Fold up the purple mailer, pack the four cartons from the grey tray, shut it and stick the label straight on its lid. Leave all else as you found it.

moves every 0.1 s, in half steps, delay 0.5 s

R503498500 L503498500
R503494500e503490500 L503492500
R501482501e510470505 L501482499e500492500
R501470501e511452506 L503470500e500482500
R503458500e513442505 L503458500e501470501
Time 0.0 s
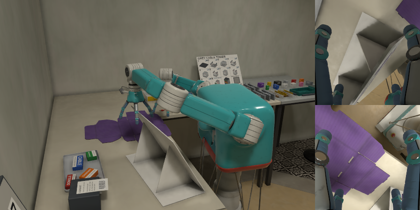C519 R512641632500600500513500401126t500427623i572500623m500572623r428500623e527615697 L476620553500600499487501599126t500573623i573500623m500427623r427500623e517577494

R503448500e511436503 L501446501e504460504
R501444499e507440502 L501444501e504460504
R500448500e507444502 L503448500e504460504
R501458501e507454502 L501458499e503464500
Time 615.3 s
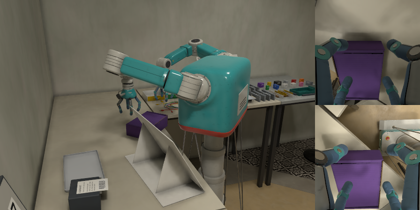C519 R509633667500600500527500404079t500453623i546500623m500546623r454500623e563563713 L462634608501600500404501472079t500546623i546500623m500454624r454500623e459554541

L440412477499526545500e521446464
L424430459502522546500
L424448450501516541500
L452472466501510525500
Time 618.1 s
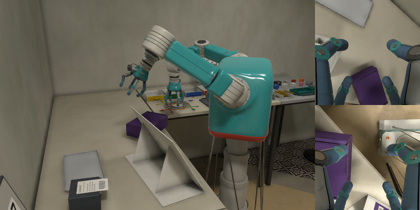C519 R523633645500600500542500409079t500453623i546500623m500546623r454500623e570563699 L468594573444583499417444497079t500546623i546500623m500454624r454500623e504529504

Lt500518502i532500497m500481501r471500498
Lt500520500i537500491m500477499r459500488
Lt500517498i529500489m500482498r467500486
Li517500490m500490498r481500489
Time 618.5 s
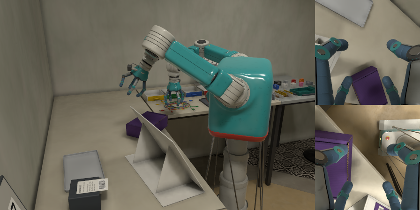C519 R523633645500600500542500409079t500453623i546500623m500546623r454500623e570563699 L467594573444583499417444497079t500546623i547500623m500454624r453500623e504529504

Li508500494r491500493
Lm500499500
L501496497t500498500i506500495m500502500r497500497
L479478476500504511500t500489500m500511500
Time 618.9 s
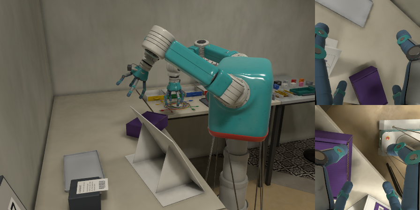C519 R524633645500600500542500409079t500453623i546500623m500546623r454500623e570563699 L468594573444583499417444497124t500568624i585500617m500431624r413500616e504529504

L447452444499508529500t500488500m500512500
L432454418499508535500t500489500m500511500
L430476408501508534500t500492500m500511500
L434502406502508532500t500494500m500511500e511522409
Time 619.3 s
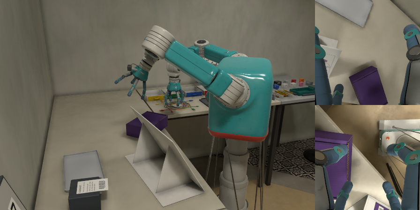C519 R524633645500600500542500409079t500453623i546500623m500546623r454500623e570563699 L468594572444583499417444497126t500572623i592500612m500428623r405500609e504529504

L435520403502506532500t500495500m500511500e510532414
L440528401503506529500t500495500m500511500
L446534399504506526500t500494500m500511500
L450538399504504526500t500492500m500512500
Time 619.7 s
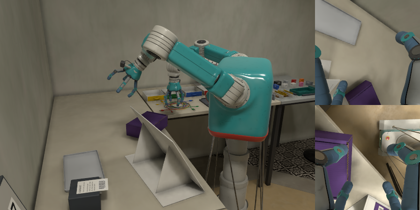C519 R524633645500600500542500409079t500453623i546500623m500546623r454500623e570563699 L454586557427568503432427501103t500558624i596500609m500442623r404500608e506529487

L454540398504504526500t500492500m500512500
L461540399505504524500t500492500m500512500
L468542401506504521500t500493500m500513500
L474542400506506519500t500488500m500512500
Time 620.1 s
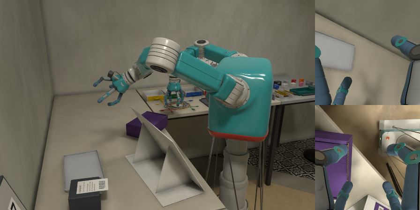C519 R524633645500600500542500409079t500453623i546500623m500546623r454500623e570563699 L440592535414551508449414502083t500552624i596500609m500455623r404500608e509538468

L479542401506506519500t500488500m500506500e533536454
L486544402505506517500t500487499m500505499
L494544405506506515500t500494499m500504499
L503546406506508515500t500490496i499500501m500518493r501500501
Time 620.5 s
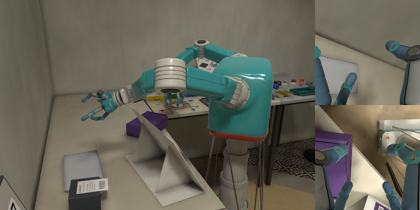C519 R524633645500600500542500409079t500453623i546500623m500546623r454500623e570563699 L432600516408537512463407500062t500543624i596500609m500467624r404500608e514547455

L512552409505510513500t500495500i500500499m500501500r499500500
L527556413506510510500t500497501
L541558421507512508500t500499502i501500499
L559560433507514506500i503500497
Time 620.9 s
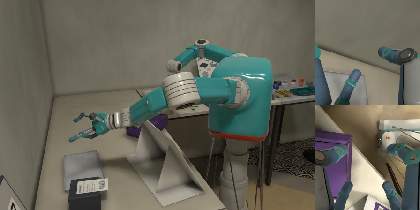C519 R524633645500600500542500409079t500453623i546500623m500546623r454500623e570563699 L427612492404523519476403497038t500528623i596500609m500477623r404500608e523558443

L574562442505516502500i503500497
L588558456502518499500i503500497
L598554471501518497500e514504492
L606548485502518495500
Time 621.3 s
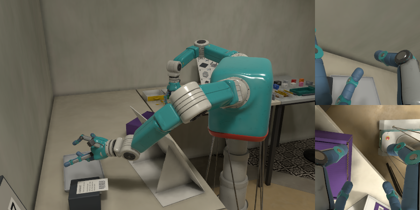C519 R524633645500600500542500409079t500453623i546500623m500546623r454500623e570563699 L433625473405514527483402494030t500523623i594500611m500479623r403500608e528563437

L604540496500518494500
L577528499500512494500
L532510500
L504500500500502500500
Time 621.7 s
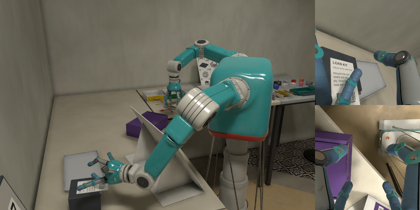C519 R524633645500600500542500409079t500453623i546500623m500546623r454500623e570563699 L449637463408514538483402494031t500522623i594500610m500478623r403500608e532566435

hold
Lt500498500i502500498m500501500
L492516518500500496500t500496498m500505498r501500501
L479540545502500488500t500499500m500501500
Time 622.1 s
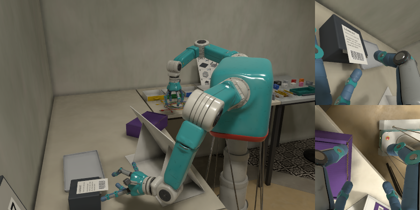C519 R524633645500600500542500409079t500453623i546500623m500546623r454500623e570563699 L468644462413517547478403495031t500522623i594500610m500478623r403500608e536566433

L464554554504500488500t500495498m500506498
L452556546503500490500t500487494i500500499m500518491r503500502
L458538530t500501501m500499501r502500502
L471514518t500499500i503500498m500503499r500500499
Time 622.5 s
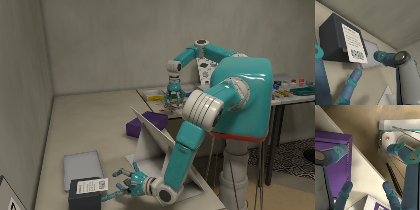C519 R524633645500600500542500409079t500453623i546500623m500546623r454500623e570563699 L467646464414518547477403495028t500520623i594500611m500479623r403500608e534567433

L479500511t500506504i502500498m500491505r498500498
L480498508
L485498506i503500497
Lt500501500i503500498m500498501r498500498
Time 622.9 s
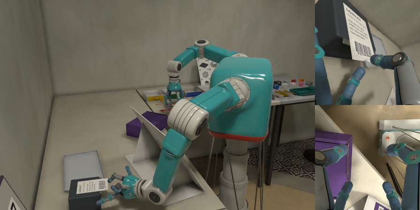C519 R524633645500600500542500409079t500453623i546500623m500546623r454500623e570563699 L459657473416523548470405494009t500512619i592500612m500489619r406500610e526574437

Lr498500498
Li503500497r498500498
Lt500498500i504500496m500502500r496500496
Lt500495500m500505500
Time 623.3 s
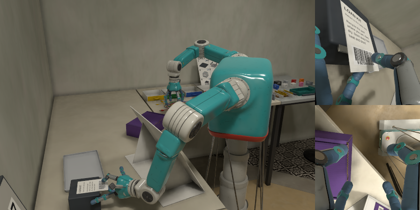C519 R524633645500600500542500409079t500453623i546500623m500546623r454500623e570563699 L454658476416524548470405494022t500518623i591500613m500483623r407500611e522577440

Lm500505500
Lt500495500i501500499m500505500
Lt500495500m500506500
Lt500495500m500506500
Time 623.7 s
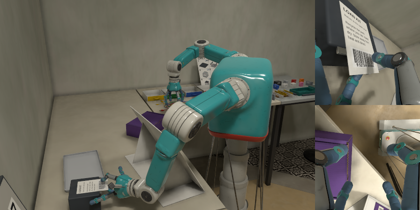C519 R524633645500600500542500409079t500453623i546500623m500546623r454500623e570563699 L453658476415524548470405494023t500518623i594500611m500482623r408500612e522577440

Lt500495500m500506500
Lt500495500m500506499
Lt500495500m500506499
L502492499t500497500m500503499
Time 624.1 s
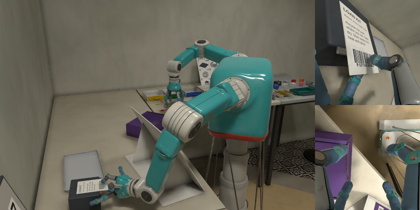C519 R524633645500600500542500409079t500453623i546500623m500546623r454500623e570563699 L453658476415524548470405494012t500513623i596500608m500487623r408500612e522577440

L502484499t500493495i499500502m500512493r497500498
L504474500t500485489i497500503m500523483r499500500
L507462501t500480484i495500504m500529475r503500502
L507438501i495500504m500528476r506500505
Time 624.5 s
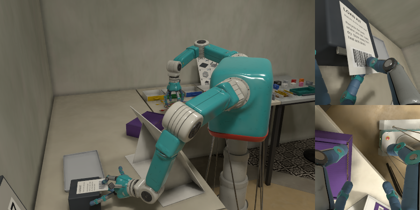C519 R524633645500600500542500409079t500453623i546500623m500546623r454500623e570563699 L453658476415524548470405494000t500506623i596500608m500493623r408500612e522577440

L506414504i495500504r506500504
L496402521502514510500i495500504r503500502
L480402541505534522500t500482487i494500504r502500501
L481434534506530519500i494500504r505500503e495490504
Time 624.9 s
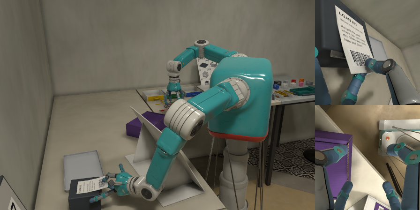C519 R524633645500600500542500409079t500453623i546500623m500546623r454500623e570563699 L454653476415524548470405494000t500504622i594500611m500496622r408500612e525573438

L493474514i494500504e491496506
Li494500503r505500503
Li494500503r504500502
Rt500502501i499500500m500498500r502500500 L502496499
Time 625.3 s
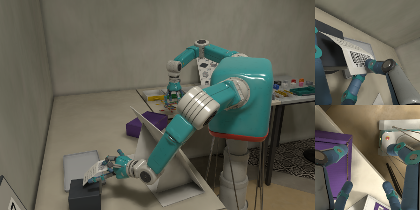C519 R524633645500600500542500409079t500453623i546500623m500546623r454500623e570563699 L453636479418519554475403495000t500504622i589500615m500496622r414500616e532565435

Rt500510501i490500500m500490500r510500500 L498472522503512503500i495500502r502500501
Rt500505500i492500499m500492499r508500499 L495438556507526508500r503500501
R492500507501502502500t500501500i499500500m500499500r501500500 L498422579509530507500
R481502516502502504500t500506500i495500500m500495500r505500500 L504424589511530500500
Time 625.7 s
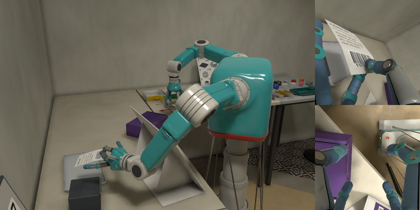C519 R524633645500600500542500409079t500453623i546500623m500546623r454500623e570563699 L451630483423513562480402495000t500504622i580500620m500496622r419500620e531563436

R476502521502502506500t500505500i495500500 L511428595510526494500r502500501
R475502523503504507500t500506500i495500500 L513432596510524492500
R473502524503504507500t500509497i488500497m500488497r512500497 L516438597511522489500
R474502521502504506500t500501500i498500500m500498500r501500500 L517442601509520485500
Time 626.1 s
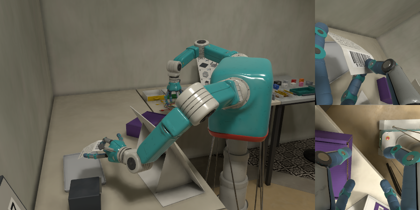C519 R523633646500600500541501409067t500459623i540500623m500540623r461500623e570563699 L451619494433507574483402493000t500504622i576500621m500496622r423500621e532562436

R474502521502504506500t500499500 L519446605507518484500e470484523
R474502521503504507500 L523450603507516484500
R474502521503504507500 L526456606507514484500
R475502523504504505500 L526462606504514483500
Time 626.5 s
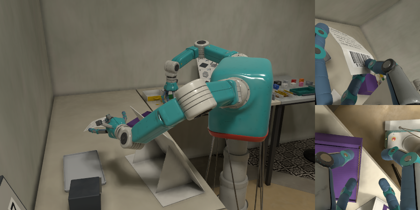C519 R517634651495600502539504408054t500466623i534500623m500534623r467500623e570564700 L453605515448504585475404489000t500504622i575500621m500496622r425500622e530559438

R475502523504504505500 L527466608504514483500
R472502522503504507500 L530472611503512486500
R472500522503502507500 L532480610501510487500e446500554
R474500521502502506500 L536486609501508487500e446496563
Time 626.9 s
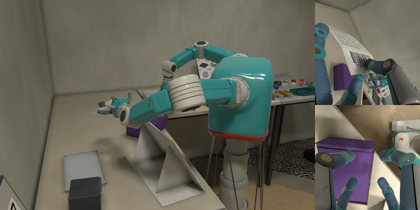C519 R511635656491599504535507407054t500466623i534500623m500534623r466500623e570565700 L458595539459505591462408488000t500504622i575500621m500496622r425500622e522557443

R474502521502504506500 L538494610500508489500e446494574
R474502521503504507500 L538504610498508490500e449484586
R474502521503504507500 L537516608497506493500e453474601
R475502523503504507500 L539526605494504496500
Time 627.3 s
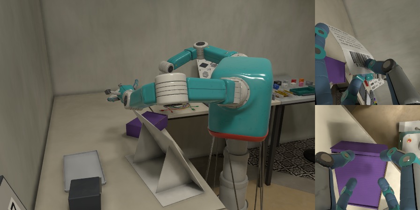C519 R504636661487599507533511406055t500466623i534500623m500534623r466500623e569566699 L464589564469508595450414491000t500504622i575500621m500496622r425500622e511556454

R475502523502504506500 L539538601494502500500
R476500521502504506500 L540548594493500503500
R484500513502502506500 L540560587491500506500e482498620
R493498505 L542568582489500511500
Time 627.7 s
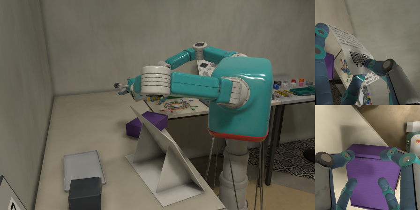C519 R498637666483598509529514405055t500466623i534500623m500534623r466500623e568567698 L473591588476511596444418495000t500504622i575500621m500496622r425500622e500553473

L541576574489498515500
R502496499 L538584567490498517500
L535590559489498520500e510548608
L535594555488496522500e517548601
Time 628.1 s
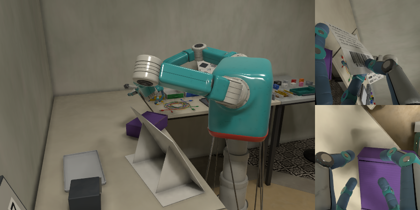C519 R493638670479597511526517405055t500466623i534500623m500534623r466500623e567569698 L481602610477516596445416501000t500504622i575500621m500496622r425500622e494551499

L535596548488496524500e524562596
L533600543486496525500e529568587
L522568528490496519500
L511526511
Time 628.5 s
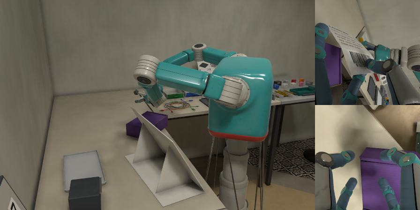C519 R492638671478597511526517405055t500466623i534500623m500534623r466500623e567569698 L489621625473521594457410508000t500504622i575500621m500496622r425500622e494559524

hold
hold
R478502479498500496500 L491514506500502500500
R456508460496500491500e445508455 L483528511500504500500
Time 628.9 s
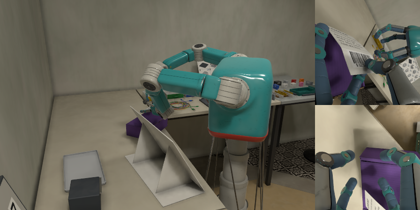C519 R492638671478597511526517405055t500466623i534500623m500534623r466500623e567569698 L495641634467523592473405515000t500504622i575500621m500496622r425500622e499572541

R445512451495500489500 L491530504499504498500
R445512451496502491500 L505522496498502496500
R452514451495502493500 L515516494498500496500
R454516452496500495500 L514514492497500497500
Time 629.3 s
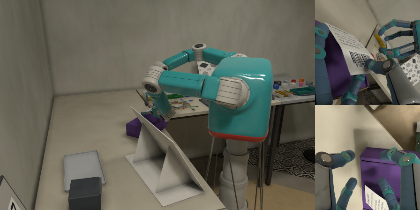C519 R491638669479597511526516405055t500466623i534500623m500534623r466500623e564570696 L495643635467523592474405515000t500504622i575500621m500496622r425500622e500574542

R460526449 L509508494
R468534453499500498500 L504500498499500498500
R484536472
R496536491 Lt500483487m500528475
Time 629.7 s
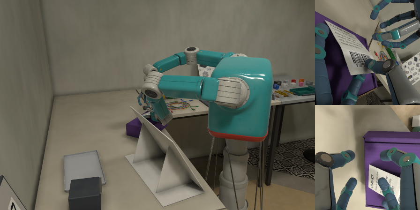C519 R479642658487599507527510404055t500466623i534500623m500534623r466500623e551574683 L494649635469525592472405516000t500504622i575500621m500496622r425500622e500579542

R502532499
R502524499
R502514499
hold
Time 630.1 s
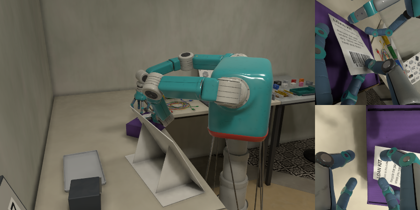C519 R472649649490599506527508404055t500466623i534500623m500534623r466500623e545578673 L495650635470526592470406517000t500504622i575500621m500496622r425500622e500579542

Rm500502501
hold
Ri501500501 Lt500486491m500522483
L501496502495500493500t500495497m500508495
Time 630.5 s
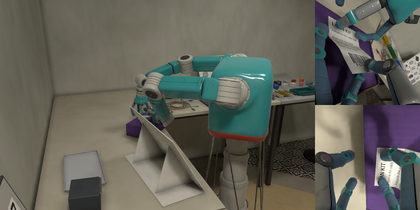C519 R472654648490599505527508404054t500466623i534500623m500533622r466500623e544582670 L495650635469527591470406517000t500504622i575500621m500496622r425500622e500580542

L499496503488500487500t500501500m500499500
Rm500503502 L497494503484500483500t500502500m500498500
L496492506482500482500t500503500m500496500
L496490506481500480500t500504500m500496500
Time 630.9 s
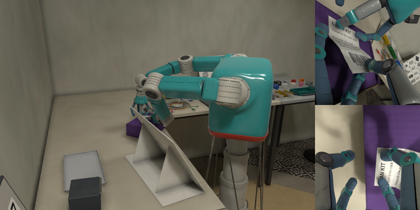C519 R472654648490599505527508404054t500466623i534500623m500533622r466500623e543582670 L495650635469527591470406517000t500504622i575500621m500496622r425500622e500580542

L496490506480498478500t500513500i509500495m500485501r490500495
Ri501500502m500504502 L494490507481498480500t500513500i514500492m500480501r486500492
L494492507481498480500t500510501m500480501r487500492
L496492506482498482500t500505501i512500492m500484501r489500493
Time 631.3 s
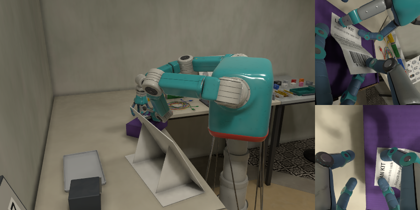C519 R472654648490599505527508404054t500466623i534500623m500533623r466500623e543582670 L495650635473540588459413527000t500507622i575500621m500495622r425500622e500573542

L496492506485498484500i509500494m500489501r491500493
Rm500505502 L498494505488500487500i507500495m500494501
L500496504493500492500m500498501r496500496
Ri502500501 Lm500500501
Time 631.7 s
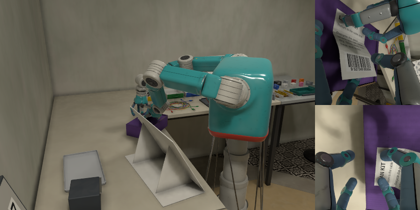C519 R472654648490599505527508404054t500466623i534500623m500533623r466500623e543582670 L493649636479556580446425538027t500520622i586500615m500479622r414500616e502565544

L503498501m500502501
Rm500506501 L504496500m500504501
L507496497500500500500m500504501
L509494496m500505500
